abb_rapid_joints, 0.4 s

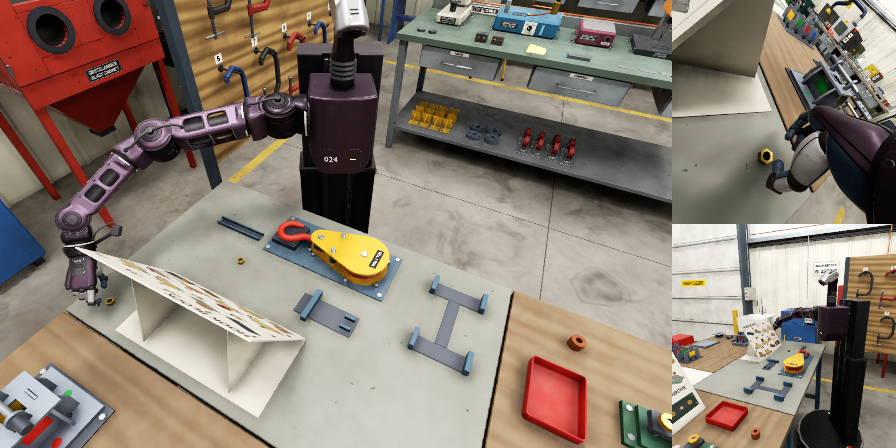R joints 75 81 -106 47 148 -45 -68, 414 -608 38, 0 0 -100, 99 15 0, 18, tips 14 18 91, 14 61 91, 5 37 63, -8 34 56, -18 33 50. Torso joints 681. Base. Camera 918 -58 787, -70 4 -71, 4 100 2
MoveAbsJ [75.0,80.6,-106.2,47.0,148.0,-44.9,-68.2], vmax, fine, tool0;
g_MoveTo 18.5;
Set_thumb [13.6,17.7,90.8];
Set_index [14.1,61.0,91.4];
Set_middle [5.2,36.6,62.5];
Set_ring [-8.0,33.6,55.8];
Set_little [-18.1,32.8,50.0];
Set_torso [681.3];
Set_base [0.0,0.0,0.0];

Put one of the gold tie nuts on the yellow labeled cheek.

MoveAbsJ [67.6,78.1,-104.7,45.1,155.6,-41.7,-73.3], vmax, fine, tool0;
g_MoveTo 18.7;
Set_thumb [13.6,17.5,90.9];
Set_index [14.1,61.1,91.5];
Set_middle [5.2,36.7,62.5];
Set_ring [-8.0,33.6,56.0];
Set_little [-18.0,32.9,50.4];
Set_base [0.1,-0.1,0.0];
